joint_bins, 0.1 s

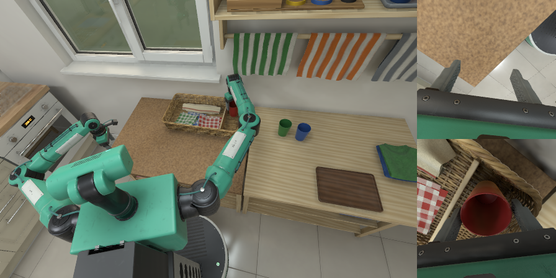R joints 87 42 -89 43 89 -87 -19, 754 -518 94, 0 0 -100, 35 -94 0, 82. L joints 83 51 -73 111 90 -102 -22, 542 247 184, 1 0 -100, -99 -16 -1, 84. Torso joints 539. Base. Camera -180 -302 1038, 59 0 -80, -16 -98 -11

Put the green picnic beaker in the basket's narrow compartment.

128 128 128 129 128 128 128 203 128 128 128 128 128 128 128 195 128 128 128 128
